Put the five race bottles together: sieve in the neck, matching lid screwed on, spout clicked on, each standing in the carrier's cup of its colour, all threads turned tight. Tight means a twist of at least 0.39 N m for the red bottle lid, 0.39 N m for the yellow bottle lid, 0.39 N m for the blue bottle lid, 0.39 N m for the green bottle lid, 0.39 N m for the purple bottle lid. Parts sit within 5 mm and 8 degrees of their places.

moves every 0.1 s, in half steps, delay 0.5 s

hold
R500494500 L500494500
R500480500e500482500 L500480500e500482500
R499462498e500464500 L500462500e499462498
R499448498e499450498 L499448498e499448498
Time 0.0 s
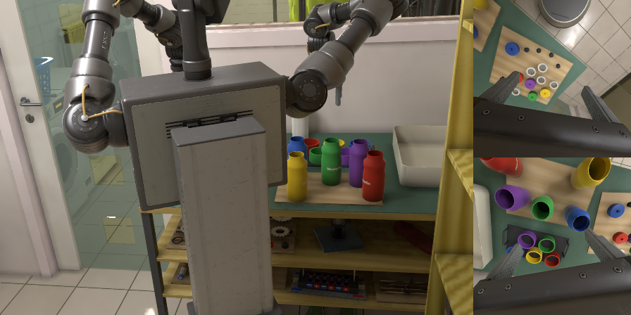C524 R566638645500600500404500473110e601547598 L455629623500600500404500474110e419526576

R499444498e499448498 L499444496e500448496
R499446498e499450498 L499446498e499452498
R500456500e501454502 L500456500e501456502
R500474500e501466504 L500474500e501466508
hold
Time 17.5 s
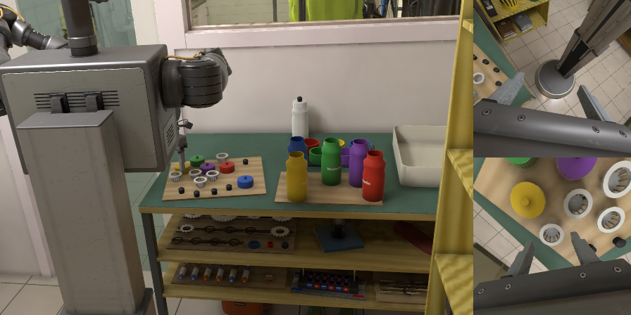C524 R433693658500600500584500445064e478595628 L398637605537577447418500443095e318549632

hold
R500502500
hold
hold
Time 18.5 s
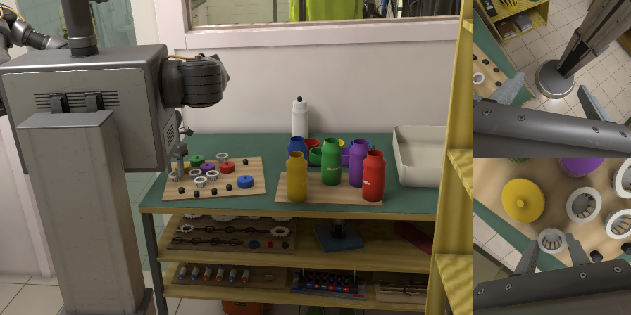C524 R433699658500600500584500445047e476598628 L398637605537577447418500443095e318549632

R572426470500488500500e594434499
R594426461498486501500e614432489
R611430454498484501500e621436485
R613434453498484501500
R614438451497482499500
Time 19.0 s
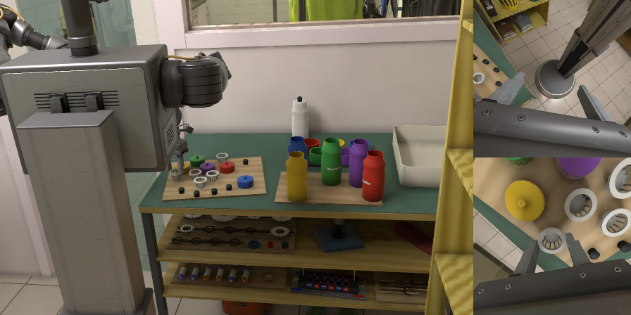C524 R435694657500600500584500446047e482593628 L398637605537577447418500443095e318549632

R614438451497482499500 L500498500
R618446449497482499500
R619452449498482501500
R624456449500480500500e610460424
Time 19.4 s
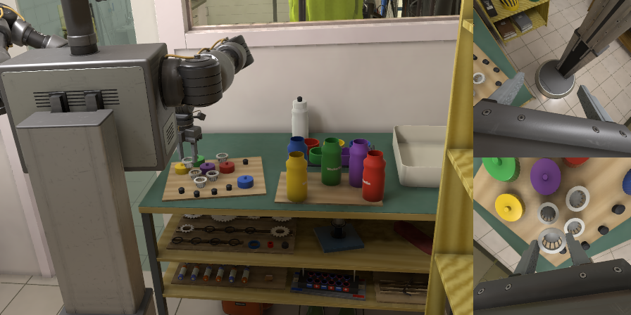C524 R453680650499600501589501454047e505581625 L399637605537577447418500443095e318549632

R622460450500480500500e604460416
R622464450500482500500
R621468448498482501500
R623474447499482498500
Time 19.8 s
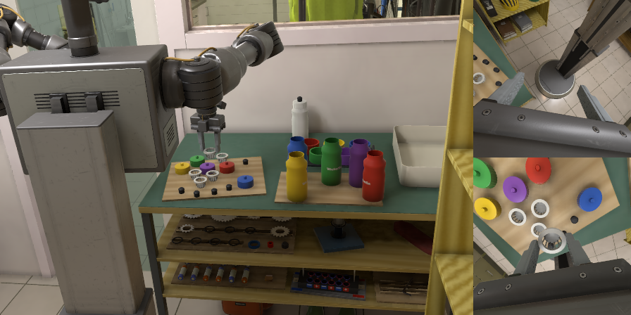C524 R475668640500600500594500465047e527572614 L398637605537577447418500443095e318549632

R625482446499480498500
R625488446500480500500
R623492447500480500500e562510390
R612494452500482500500e548506399
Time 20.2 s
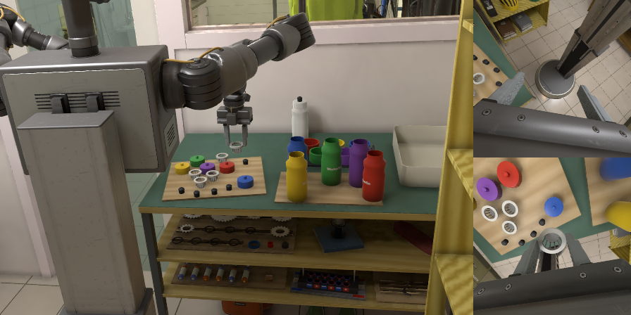C524 R498661630499600500597501478047e547566597 L399637605537577447418500443095e318549632

R596496460499486498500
R568498471499490498500
R545498482499492498500
R519498495
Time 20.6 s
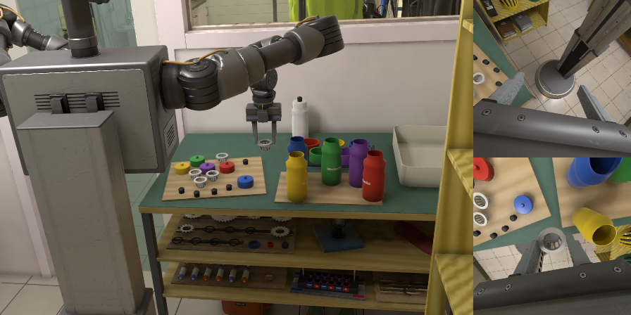C524 R522657620499600500600501490047e562567575 L399637605537577447418500443095e318549632

hold
hold
R500500500
hold
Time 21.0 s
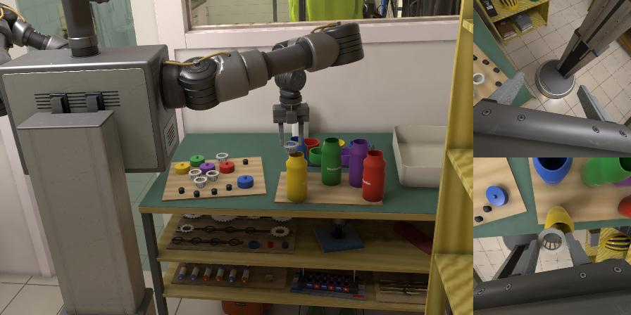C524 R539657612499600500600501499047e567569562 L399637605537577447418500443095e318549632

R500504500
R501512502
R501524502
R501534502
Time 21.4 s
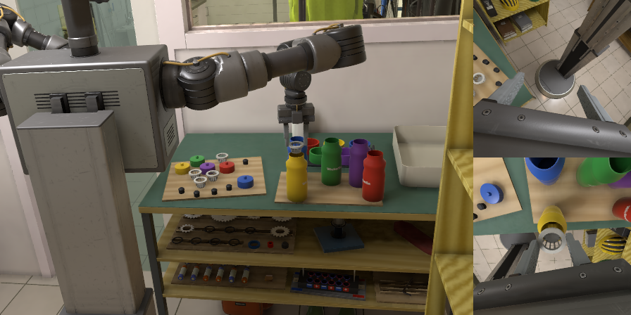C524 R541657612500600500600500501047e567569561 L399637605537577447418500443095e318549632

R498536501
R500528500
R500518500
hold
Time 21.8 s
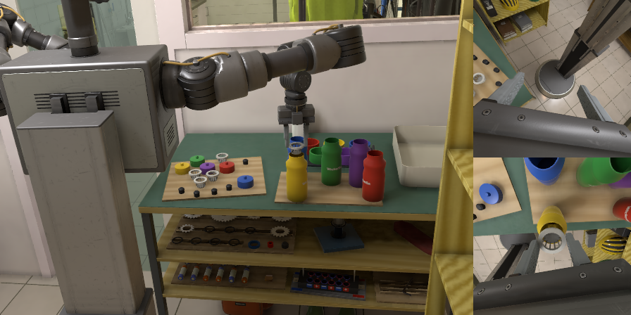C524 R541659612500600500600500501047e567570562 L399637605537577447418500443095e318549632

R499502498500500500516
hold
hold
hold
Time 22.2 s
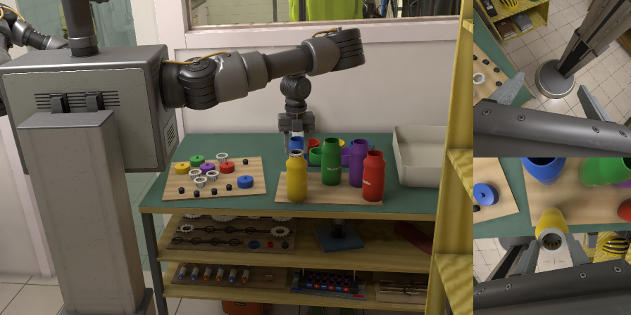C524 R541665612500600499600500501047e567572563 L399637605537577447418500443095e318549632

hold
hold
R498498501
hold
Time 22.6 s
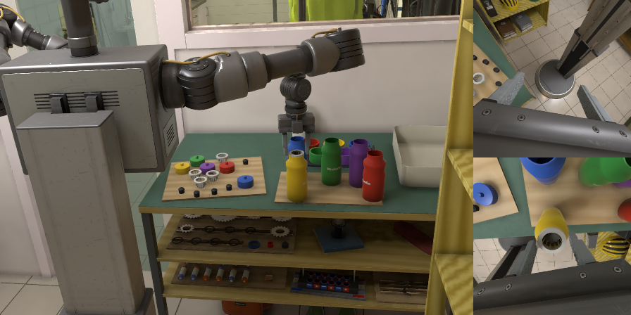C524 R541665612500600499600500501063e567572563 L399637605537577447418500443095e318549632

hold
hold
R500486500
R494472502500498500500
R472464515500486500500
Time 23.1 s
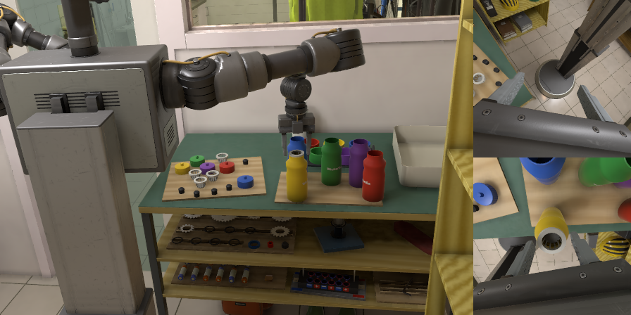C524 R541665612500600499600500501063e567572563 L399637605537577447418500443095e318549632

R444466533500472500511
R415478553500458500500
R396490564500448500500e447470605
R383500570500442500500
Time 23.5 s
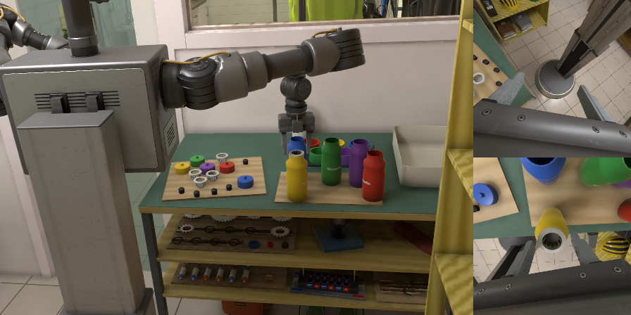C524 R541663613500600500600500501063e567571563 L399637605537577447418500443095e318549632

R382506570500440500500
R382512570500440500500
R383518570500442500500
R383524570501442502500
